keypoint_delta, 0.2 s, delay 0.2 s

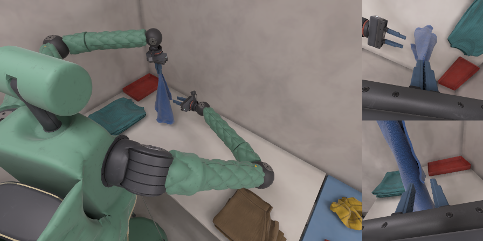R -31 861 993, -79 17 59, 60 0 80, 32. L -130 650 1003, 5 100 5, -90 2 44, 2. Base. Camera 1124, 0 73 68, 100 0 0

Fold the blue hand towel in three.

R500500500 L500500500504499498496500502 B500500500
